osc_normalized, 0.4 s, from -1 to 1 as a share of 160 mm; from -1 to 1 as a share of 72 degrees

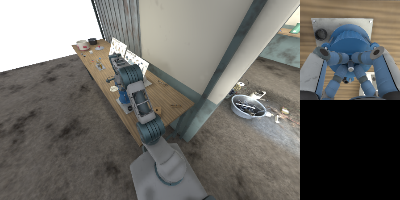R 692 82 165, 3 -3 -100, 87 -50 4, 20, tips 0 -16 154, 18 0 154, 0 23 155, -21 0 155. Base. Camera 13 132 733, 62 -27 -74, -39 -92 0

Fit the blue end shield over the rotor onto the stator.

[-0.005, 0.001, -0.007, 0.004, 0.005, 0.001, 0.38, 0.000, -0.295, 0.153, 0.388, 0.000, 0.261, 0.000, 0.356, 0.243, -0.369, 0.000, 0.249, 0.000, 0.000, 0.000]
